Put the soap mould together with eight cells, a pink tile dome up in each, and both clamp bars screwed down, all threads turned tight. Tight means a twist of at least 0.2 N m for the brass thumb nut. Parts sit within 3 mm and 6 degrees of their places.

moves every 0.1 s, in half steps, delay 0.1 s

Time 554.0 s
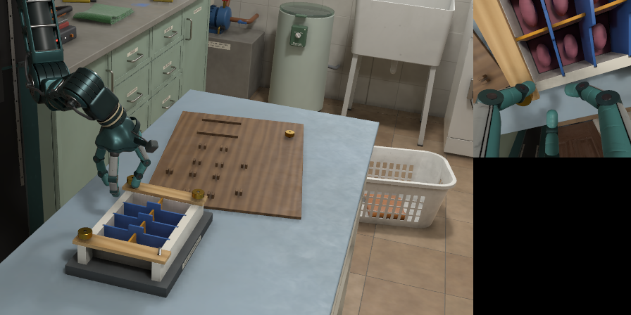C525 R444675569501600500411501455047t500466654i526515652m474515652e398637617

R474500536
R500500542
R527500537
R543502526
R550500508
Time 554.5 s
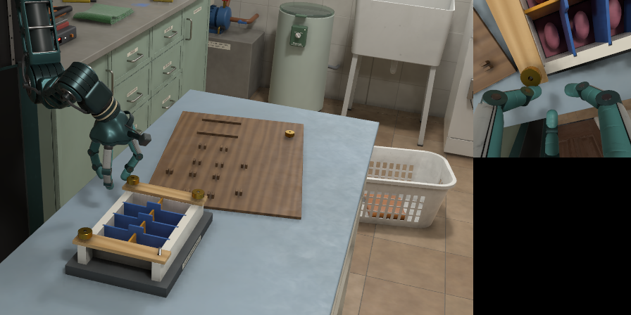C525 R444675579500600501411500454039t500477650i526515652m474515652e396640623

R555500490t500491503
R542498482t500490503
Rt500495502
R503502493500502500500t500500501
Rt500502499
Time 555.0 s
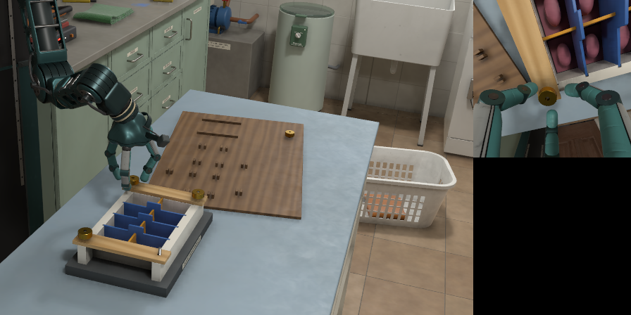C525 R452675577500600500411500454046t500467653i526515652m474515652e400638621

Rt500503499
R498498501
R498500494
R495500476
R489500461
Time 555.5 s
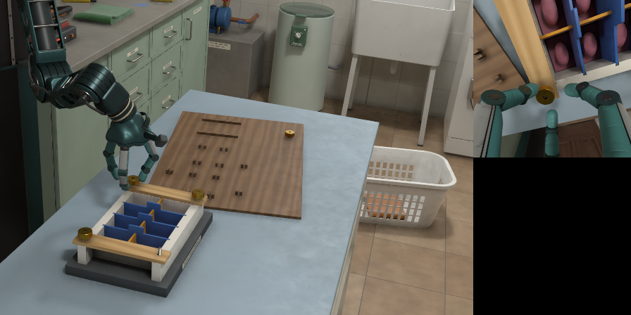C525 R451675576500600500411500455045t500467653i526515652m474515652e400638620

R472500461
R455500471t500505499
R447500491
R452500515t500507498
R475500533t500502499
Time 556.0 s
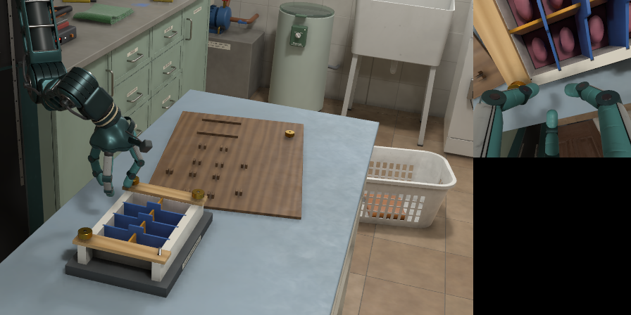C525 R442675570500600500411500455044t500470653i526515652m474515652e398637617

R500500542t500499500
R527500537
R541502527
R549502507
R548500485t500491503
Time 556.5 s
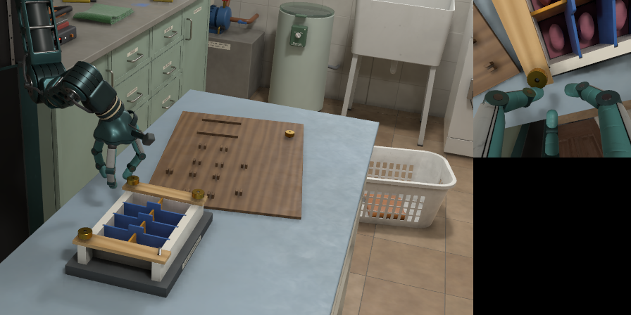C525 R446675579499600501411500454039t500477650i526515652m474515652e397639623

R535500460t500490503
R514500443t500494502
R481502450
R456500465t500502499
R445498492t500504499
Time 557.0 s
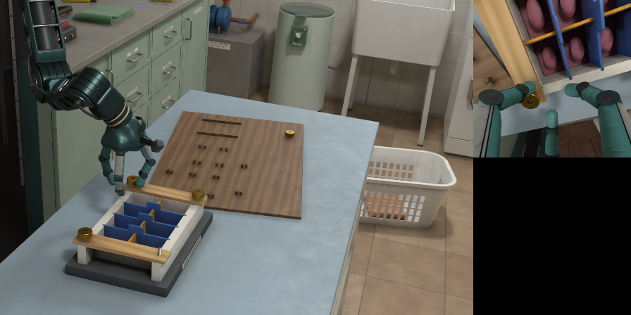C525 R447675570500600501411500455047t500464654i526515652m474515652e399637617

R453498517t500505499
R477500534t500504499
R502502540
R527502535
R543500526
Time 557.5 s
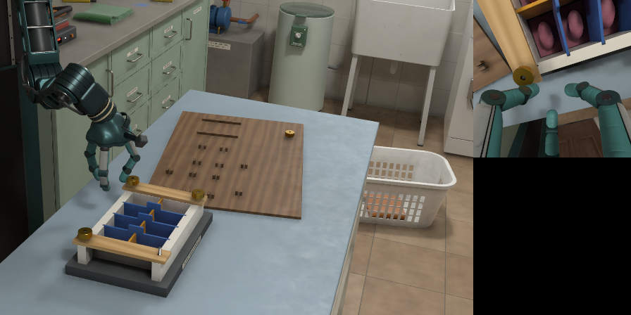C525 R441675576500600500411500455043t500471652i526515652m474515652e395639622

R549500507
R551498485t500490503
R536498461t500488504
R518500440t500490503
R481504447
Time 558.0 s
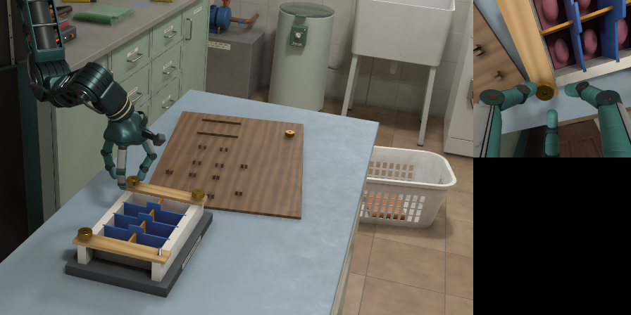C525 R450675574500600500411500454048t500464654i526515652m474515652e400637619

R456500463t500502500
R445498492t500504499
R454498518t500505499
R474498539t500504499
R496500545
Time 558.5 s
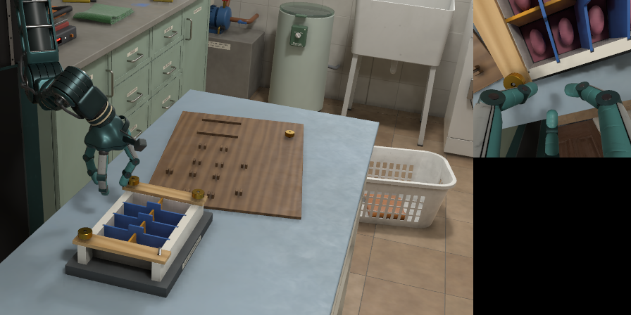C525 R440675573500600500411500455045t500468653i526515652m474515652e395639620

R521502539
R541502527
R550500504
R548500481
R532498455
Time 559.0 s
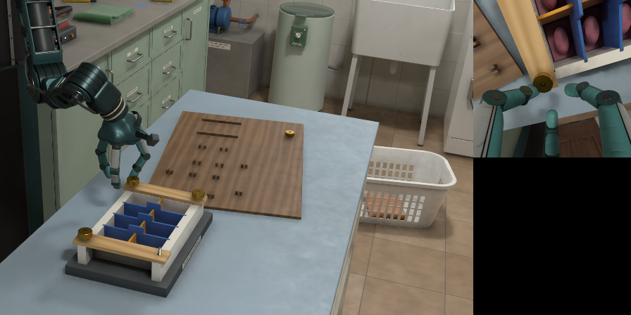C525 R448675579500600501411500454045t500468653i526515652m474515652e399639622

R508500440
R478500445t500504499
R453500462t500506498
R447498494t500503499
R451498521t500501500
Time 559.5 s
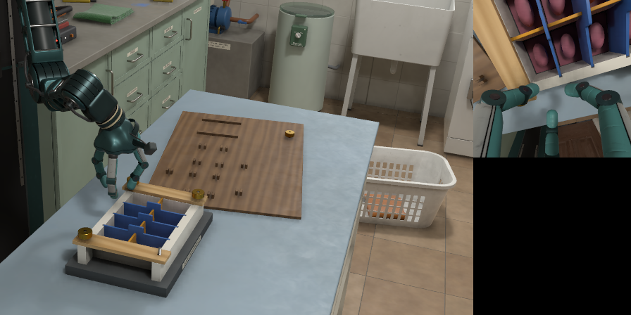C525 R443676569500600501411500455043t500471652i526515652m474515652e398637617

R473500542t500499500
R498502548
R526502543t500499500
R543502528
R550500504
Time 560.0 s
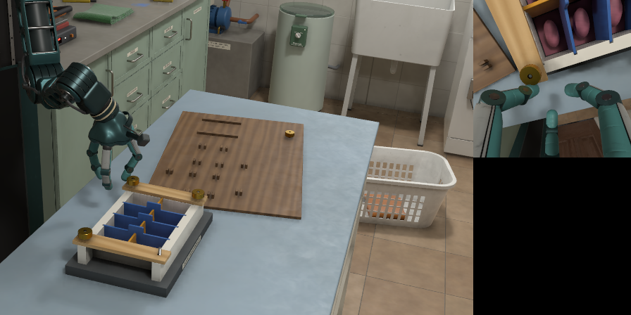C525 R443676578500600500411500455044t500470652i526515652m474515652e395640624

R548498481
R532498455t500498501
R508500440
R478502445
R453500462t500505499
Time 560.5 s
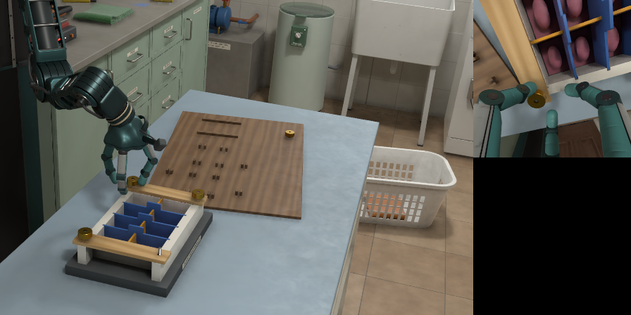C525 R449676570500600500411500455045t500468653i526515652m474515652e400636616

R445498495
R452498522
R473500542
R498500548
R526500543
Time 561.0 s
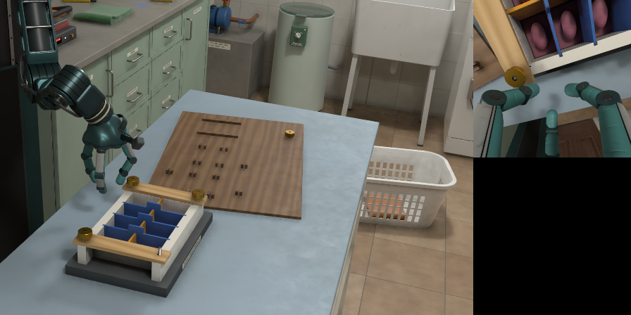C525 R439675574500600500411500455044t500470653i526515652m474515652e395639620

R539502531
R529500516
R514500505t500498500
hold
Rt500498500
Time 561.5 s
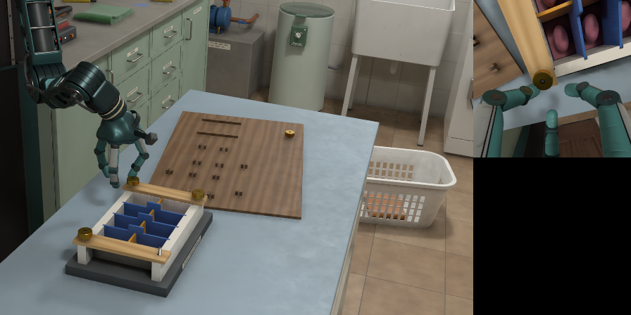C525 R445676580500600500411500455043t500471652i526515652m474515652e396640624

R502500496
R519500486t500498501
R536500474
R529498455
R508500443
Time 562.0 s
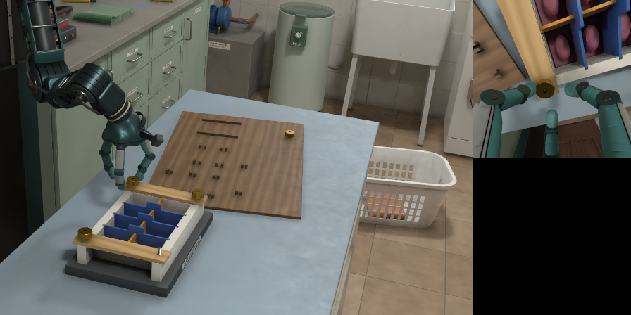C525 R450675577500600500411500454046t500466653i526515652m474515652e399639622

R477500448t500504499
R454500467
R445500495
R454498521
R473500542
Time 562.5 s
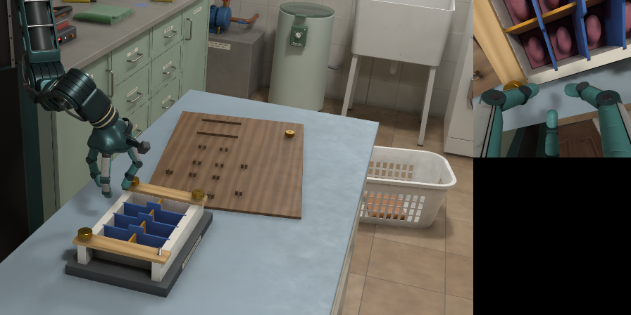C525 R440675570500600500411500455044t500469653i526515652m474515652e396638618

R498500548
R524502544
R543502528
R551500505
R549498479
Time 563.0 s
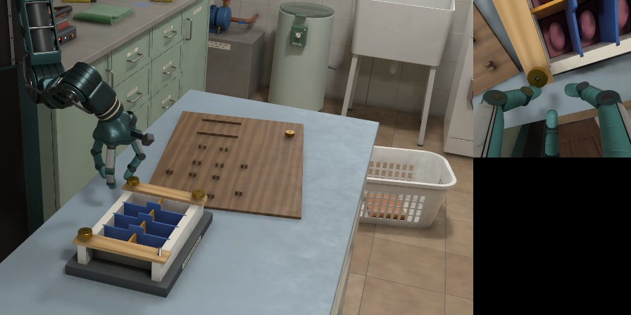C525 R445676579500600500411500454042t500473652i526515652m474515652e396640624

R533498454t500496501
R512500437
R481502442
R455500461t500505498
R444498494t500504499
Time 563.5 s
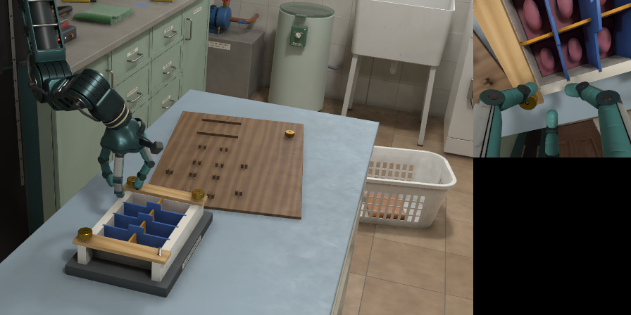C525 R448676569500600501411500455045t500468653i526515652m474515652e400636617

R449496522t500502499
R474500543t500501500
R499500550
R526502543
R541502527
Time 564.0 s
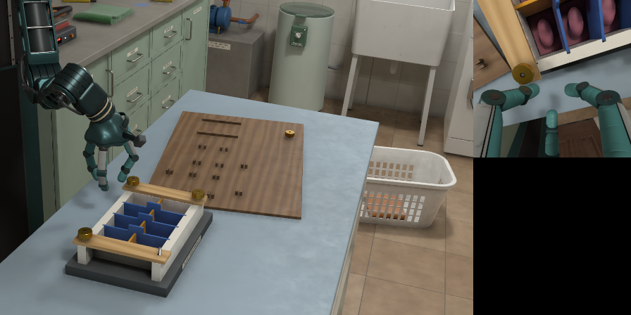C525 R441675578500600500411500455044t500470652i526515652m474515652e395640624

R550500504
R548498481t500497501
R534498455
R523496436t500494502
R519500452
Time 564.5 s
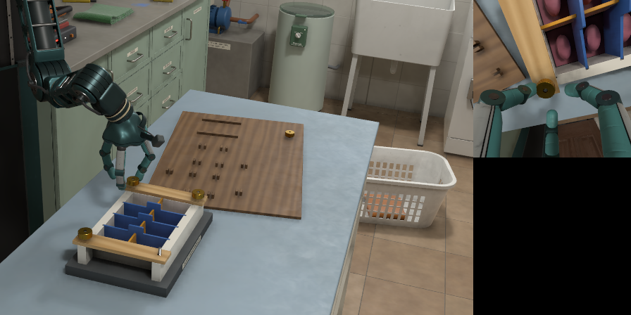C525 R450675575500600500411500454048t500464654i526515652m474515652e401637618

R513504491
R507500513t500502499
R501496514t500501499
hold
Rt500501500
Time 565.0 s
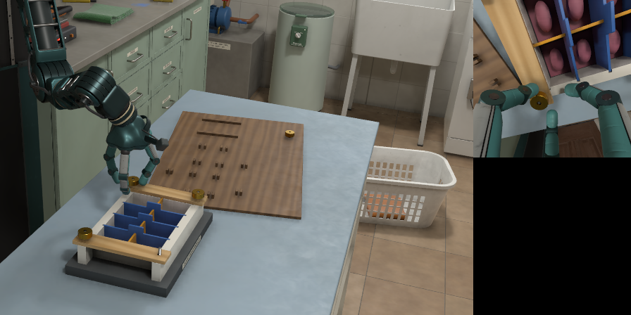C525 R452675574500600500411500455044t500469652i526515652m474515652e401637618

hold
hold
R500500497
R499500498
hold
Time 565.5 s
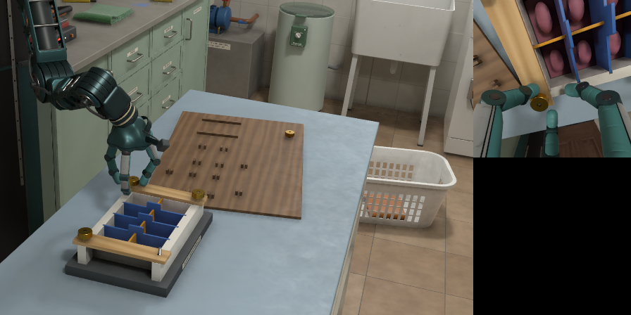C525 R452676573500600500411500455044t500470652i526515652m474515652e401637618

R500500497
hold
hold
R501500509500480500500t500504500i497498500m503498500
R504500519500462500500t500506498i493496497m507496497
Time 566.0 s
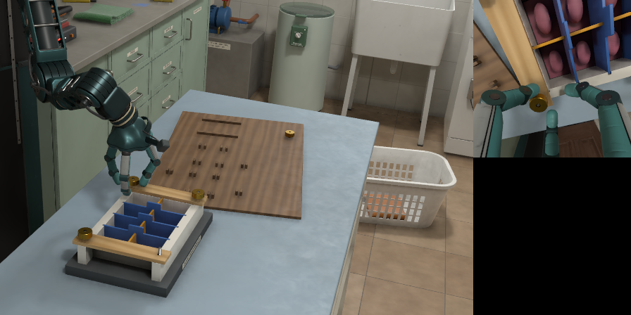C525 R452676573500600500411500454044t500470652i526515652m474515652e401636618

R508500524500452500500t500501500i499499500m501499500
R506500523500454500500t500504499i496498499m504498499
R504500512500470500500t500511496i488493495m512493495
Rt500519492i478488489m522487489
Rt500497502i504502502m497502502
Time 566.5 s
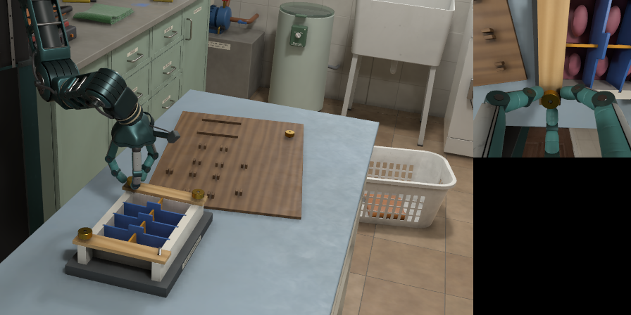C525 R453676578500600500432500427023t500479650i516509649m483510649e404635617

Rt500493503i509505504m493504503
Rt500492504i511506505m492505504
Rt500496501i506503502m495503502
R500500503t500499500i501501500m499501500
Rt500501499
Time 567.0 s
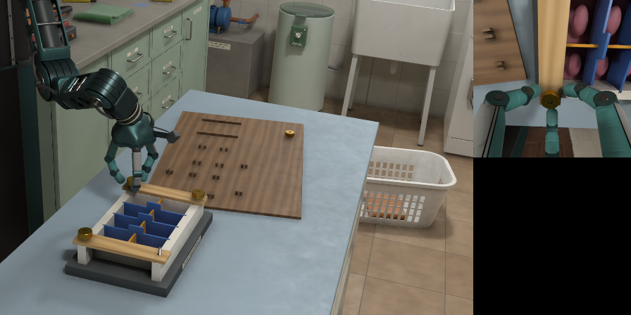C525 R453676578500600500432500427039t500473653i524514653m476514653e404635617

Rm501499500
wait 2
Rt500505500i496497500m505497500
Rt500510500i491495500
Rt500507500m505497499
Rt500505500i496498500m505497500
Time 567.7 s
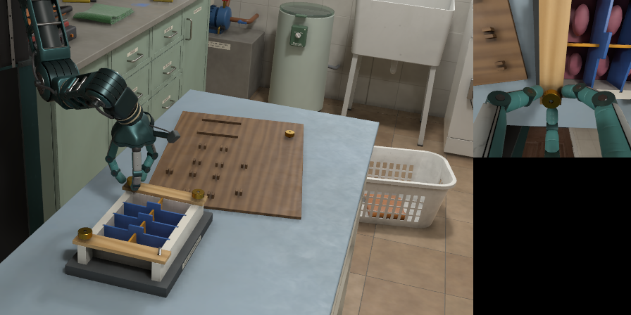C525 R453676578500600500432500427027t500479653i518511652m481511653e404635617

Rt500501500m503498500
Rt500509496i490494495m510494495
Rt500515493i482490490m517490490
R500500500t500514493m515491491
R500498500500514500500i485491492m514492492
R498498501500538500500i486492492
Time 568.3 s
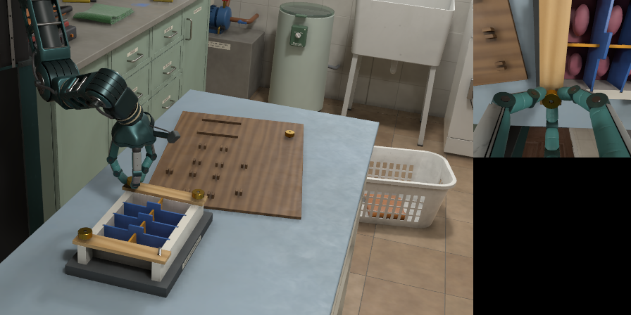C525 R453676578500600500431500428020t500482652i515509652m483510652e404635617

R498498501499558498500
R498498501499564498500t500514493i483490490m517490490
R500498500500566500500t500517492i481488488m519489489
R502498499500566500500t500520490i478487486m521488487
R502498499500566500500
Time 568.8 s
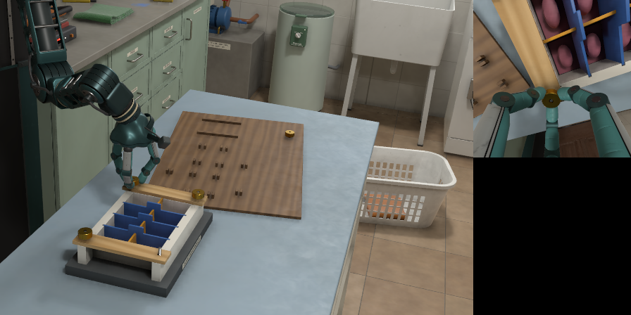C525 R453676578500600500406500465020t500481652i515509652m484509652e400639623

R502498499499566498500i479487486
R503498500497566500500i479487486
R503498500498568501500
R502498499500568500500i480487487m521487487
R499500498500566500500i478486486m520487487
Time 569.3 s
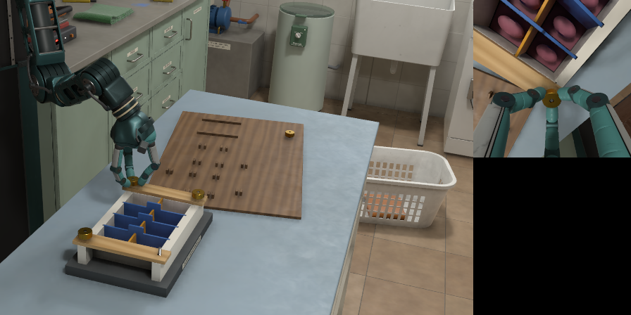C525 R454676578500600500404500527020t500482652i516509652m484509651e397642631

R497498500500554500500t500517491i478486486m520487487
R498500501500528500500i480487487
R500500503
Rt500515492i481488487
hold
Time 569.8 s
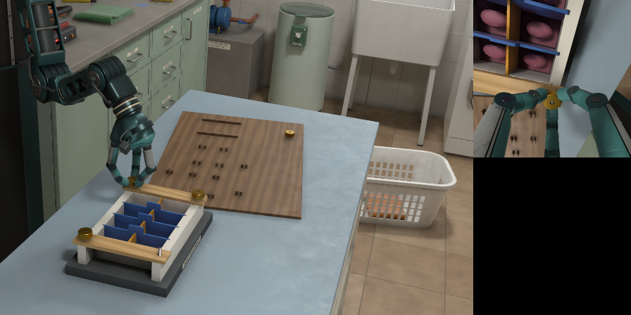C525 R453676578501600500416500554019t500484651i514508652m482510652e397642632

Rt500507496i490494494m512493494
R500500503500502500500t500499500i499500500m501500500
Ri501500500m499500500
R501500504t500499500i501501500m499501500
Rt500499500i501501500m499501500
Rt500498500i502501500m498501500
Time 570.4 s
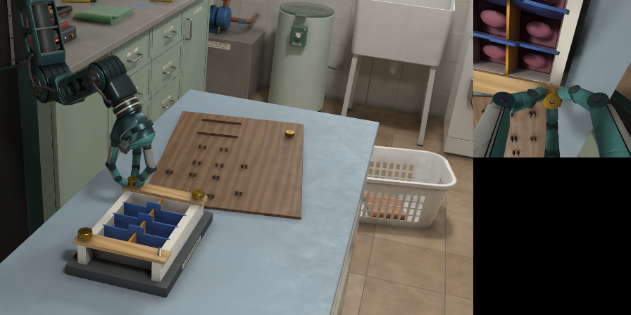C525 R453676578501600500416501554024t500482652i516509652m480511653e397642633

Rt500493500i505503500m496502500
Ri506504500m498501500
hold
Rt500498501i502501500
hold
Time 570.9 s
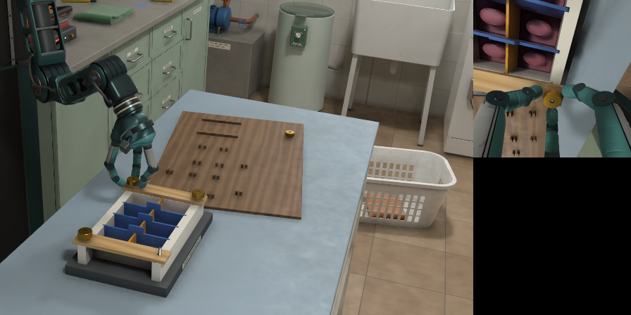C525 R453676578500600500416500555036t500474652i523513652m478513653e396642633

hold
R500500500500474500500
R500500500500446500500
R499498498500432500500
R499498498500432500500
R500500500500432500500
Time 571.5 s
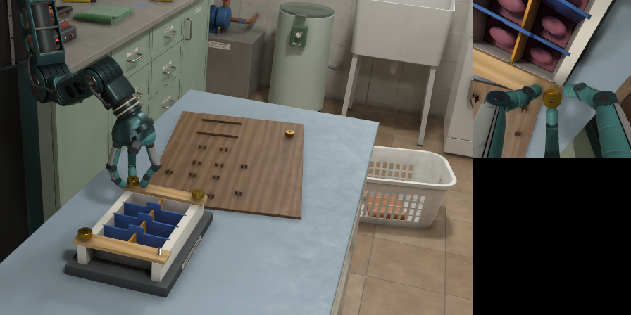C525 R453676578500600500402500521036t500474653i523513652m478513653e397641629

R500500500500432500500
R500498500500432500500
R500500500500432500500
R500500500500432500500
R502500499502436499500
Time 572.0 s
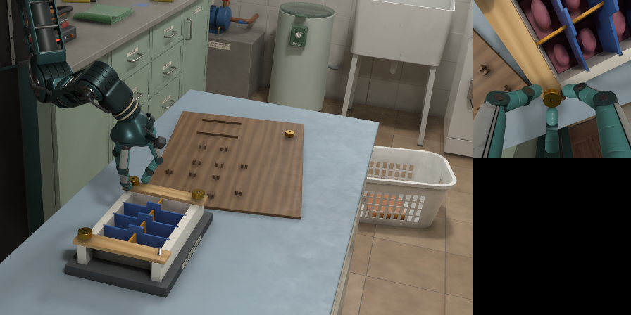C525 R453676578500600499408500461036t500474653i523513652m478513653e400638622

R502500499503460500500
R500500500501484502500
R500498500
hold
hold
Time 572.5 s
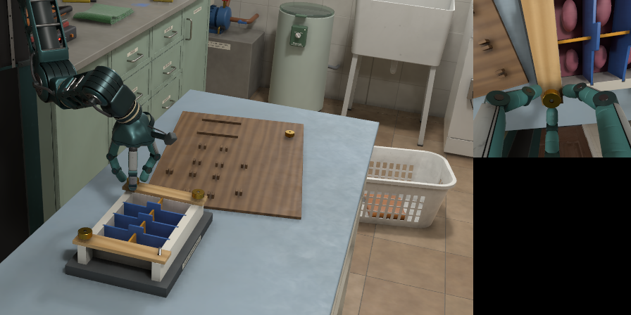C525 R453676578500600500420500439036t500474653i523513652m478513653e402637619

hold
Rt500506500i495497500m505497500
Ri491495500
Rt500506500i496498500m505497500
Rt500506500i495497500m505497500
Rt500505498i495497497m506496497
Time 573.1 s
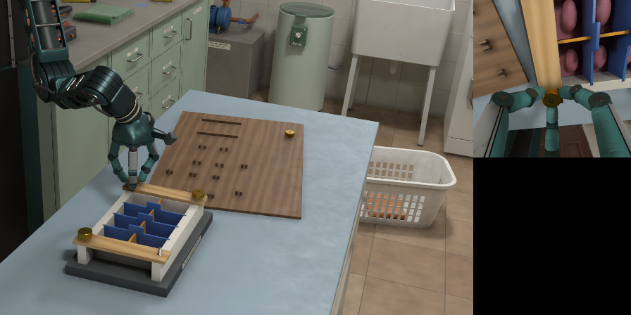C525 R453676578500600500420500440024t500480653i517510653m482510653e402637619

Rt500511494i487492493m514492492
Rt500514492i483490490m518490489
Rt500513493i485491491m516491490
R500498500500514500500t500513494i484491491m517490491
R500498500500536500500t500514493i483490490m518490490
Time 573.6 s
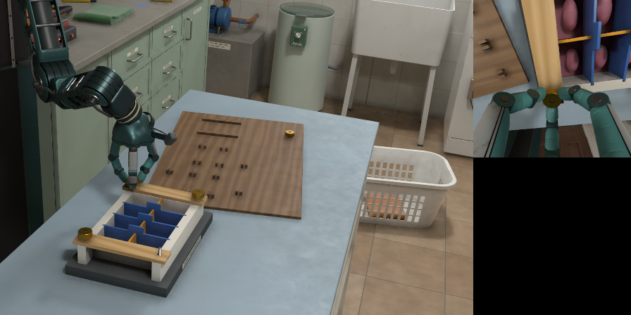C525 R453676578500600500418500442020t500482652i516509652m484509652e402637620

R499498498499552498500i482490489m518489489
R499498498499558498500t500517491i479488487m521488487
R497498500500560500500t500518490i477487485m523487485
R498498501500560500500t500521489i476486484m527484482
R500498503500560500500i475486483m528484481
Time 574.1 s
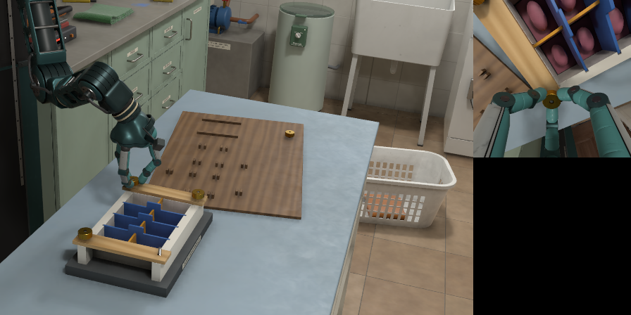C525 R453676578500600500401500487019t500482651i514508651m483510652e398640626

R500498503500560500500t500521489m529483480
R501500502499560498500t500522488m527484481
R503500500499562498500i476486484m525485483
R503500498500562500500t500522488i477487484m524486483
R500500497500562503500
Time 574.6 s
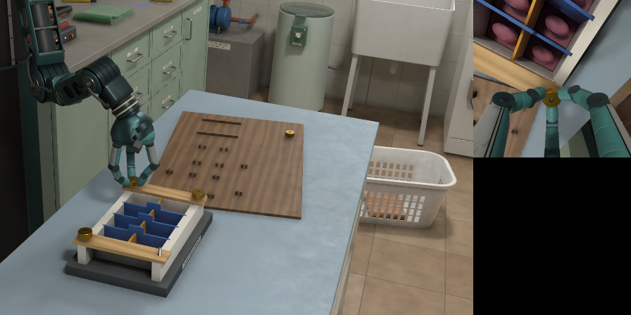C525 R454676579501600500408501538019t500482652i516509652m485509651e396642631

R499500498498548501500
R497500500500526500500
Ri474485482m527484481
Rt500520489i473484481m529483480
R500500503498502501500
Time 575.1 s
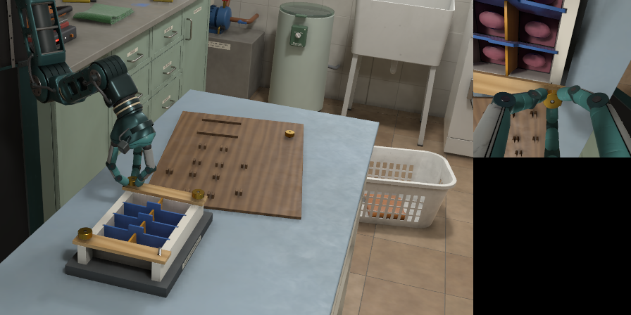C525 R453676578501600500418500557019t500484651i515509651m483510652e397642633

hold
hold
Rt500510495i486492492m516491492
Rt500501500i499500500m501500500
Rt500499500i501500500m499500500
Rt500499500i501501500m499501500
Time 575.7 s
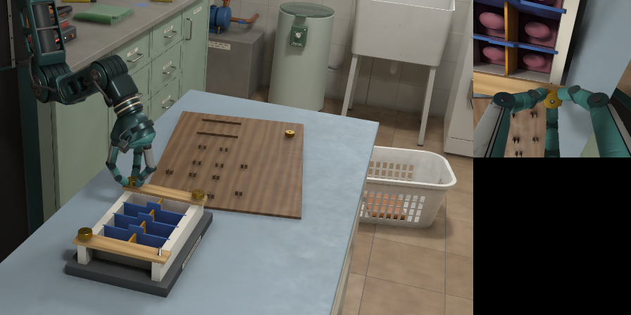C525 R453675578500600500418500557022t500482652i516509652m482511652e397642633

Rt500498499i501501499m499501499
Rt500498499i502501499m498501499
Rt500494500i504503500m496502500
Rt500493501i506503501
Rt500495501i504502501
